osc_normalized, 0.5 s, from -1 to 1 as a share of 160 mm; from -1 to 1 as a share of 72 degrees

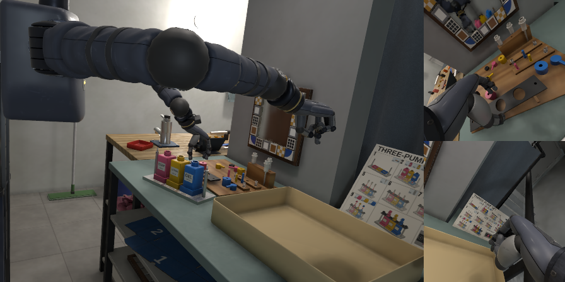R 688 -331 296, 43 1 -90, 90 -1 43, 0, tips 21 44 80, 18 47 124, 6 44 75, -10 40 66, -22 39 60. L 580 217 84, -1 0 -100, -97 -25 1, 56, tips 15 -11 124, 24 -83 126, 6 -82 125, -9 -40 66, -21 -39 60. Base. Camera 91 -1023 456, 39 89 -22, 92 -37 12

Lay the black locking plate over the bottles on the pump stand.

[0.000, 0.000, 0.000, 0.000, 0.000, 0.000, 1.00, 0.000, 0.000, 0.000, 0.000, 0.000, 0.000, 0.000, 0.000, 0.000, 0.000, 0.000, 0.000, 0.000, 0.000, 0.000, 0.029, 0.033, -0.132, -0.002, -0.001, -0.009, -0.18, 0.000, 0.000, 0.000, 0.000, 0.000, 0.000, 0.000, 0.000, 0.000, 0.000, 0.000, 0.000, 0.000, 0.000, 0.000, 0.000, 0.000, 0.000]
